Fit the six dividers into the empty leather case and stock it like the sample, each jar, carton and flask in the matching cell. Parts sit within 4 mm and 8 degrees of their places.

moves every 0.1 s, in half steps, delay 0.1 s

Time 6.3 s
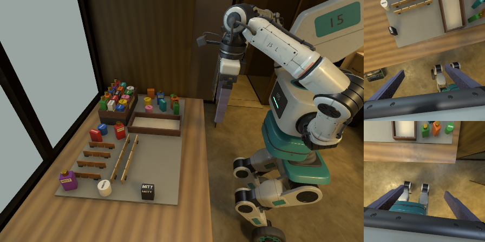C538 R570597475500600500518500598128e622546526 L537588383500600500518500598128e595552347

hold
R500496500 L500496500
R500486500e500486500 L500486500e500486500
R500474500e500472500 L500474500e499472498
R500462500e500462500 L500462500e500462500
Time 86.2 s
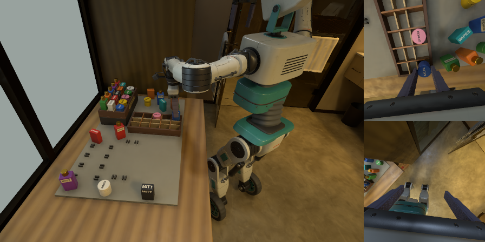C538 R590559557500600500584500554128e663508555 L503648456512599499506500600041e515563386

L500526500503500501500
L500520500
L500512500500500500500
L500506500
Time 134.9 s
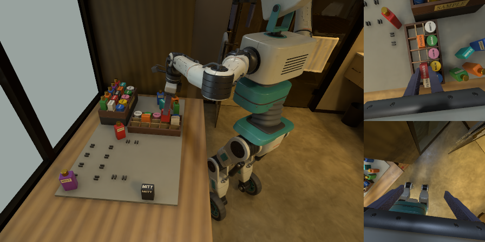C538 R590559557500600500584500554128e663507555 L490640446485599501506500600023e530563377

hold
hold
L500502500
L501504502
L501510502
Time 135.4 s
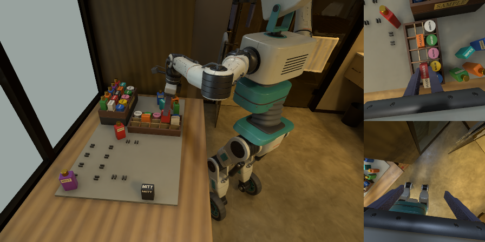C538 R590559557500600500584500554128e663507555 L490640447485599501506500600023e529562378

L500514500
L500520500
L500524500
L500526500e494506502
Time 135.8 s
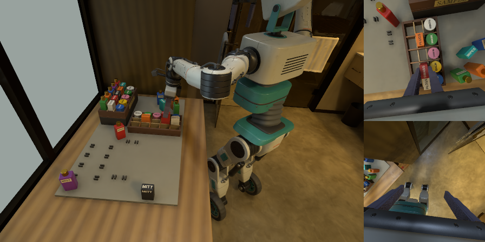C538 R590559557500600500584500554128e663507555 L490644447485599501506500600023e529562378

L499526498
L500520500
L500514500
hold
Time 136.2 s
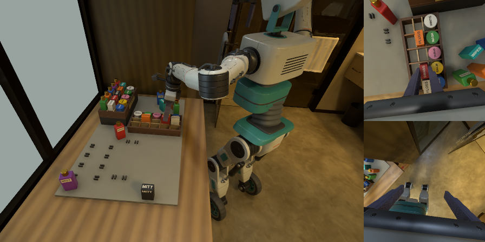C538 R590559557500600500584500554128e663508555 L490649447485599501506500600023e527563379

L500502500
hold
hold
L500500500500498500509
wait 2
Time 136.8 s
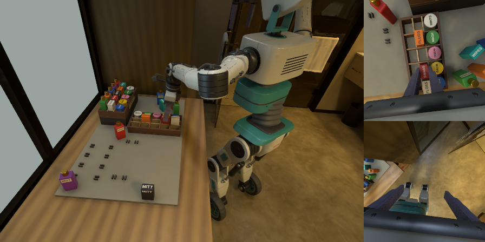C538 R590559557500600500584500554128e663508555 L490650447485599501505500600023e527563379

hold
hold
hold
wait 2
L500476500
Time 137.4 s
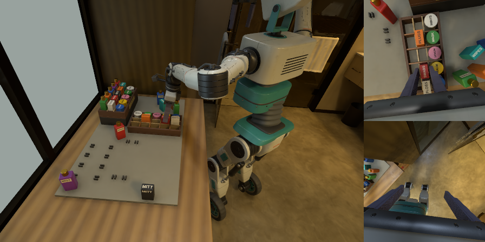C538 R590559557500600500584500554128e663508555 L490650447485599501505500600032e527563379

L499450504499504498503
L496446531499520496500
L491456563500538494505
L486480586499552490500e416522551
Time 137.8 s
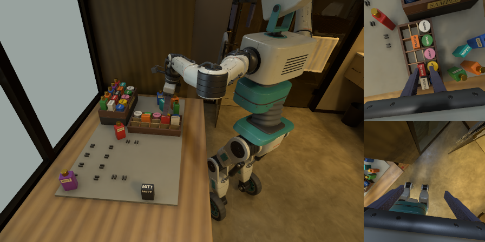C538 R590559557500600500584500554128e663508555 L489640451487599502516500599037e526563379

L485502595497560491500e404530571
L484512597495562491500
L484512597495560493504
L486512592495558493500
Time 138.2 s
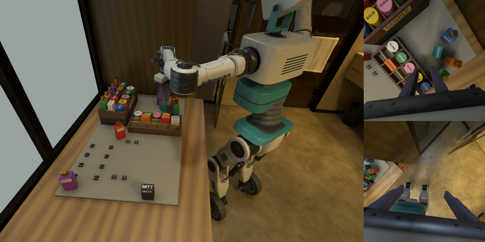C538 R590559557500600500584500554128e663507555 L486640472496600503557500582042e506568394

L487514581494552496500
L490518555497534497500
L495522527499518498500
L499516509
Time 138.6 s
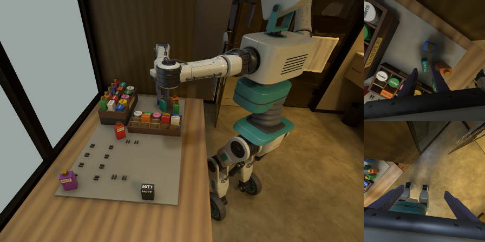C538 R590559557500600500584500554128e663507555 L483644487501600500581500559041e494573412

hold
hold
hold
L500516500
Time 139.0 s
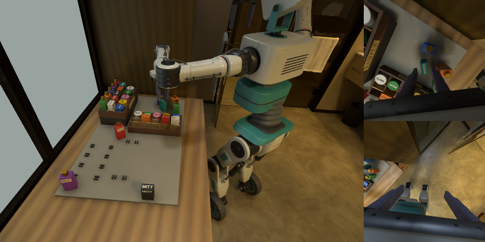C538 R590559557500600500584500554128e663507555 L483645488500600500582500558041e493574413

L500532500499498503500
L500532500
L500524500
L500514500
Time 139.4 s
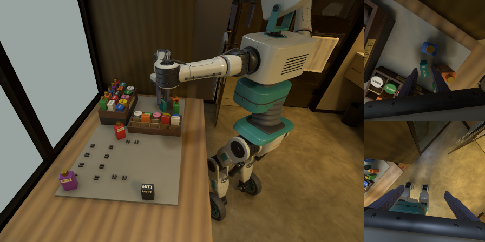C538 R590559557500600500584500554128e663507555 L483651488499600500581501559041e493575414

hold
L500500500
L500500500500500500480
hold
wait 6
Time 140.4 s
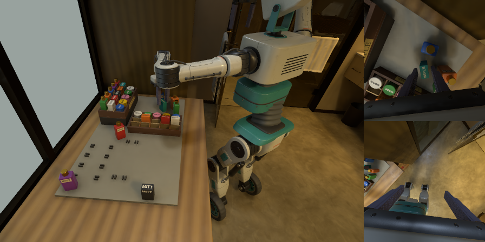C538 R590559557500600500584500554128e663507555 L483652488499600500581501559041e493575414

hold
hold
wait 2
L494474494502496499500
L485450482502488499500
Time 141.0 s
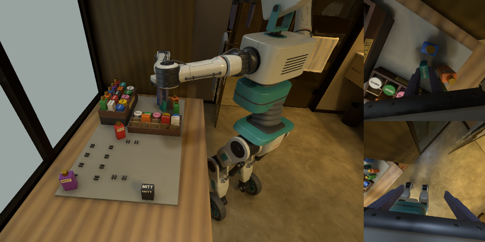C538 R590559557500600500584500554128e663507555 L483651488499600500581501559023e493574413

L465444455500472500500
L446448432500456500500
L437450419499448498500
L434452417499446498500
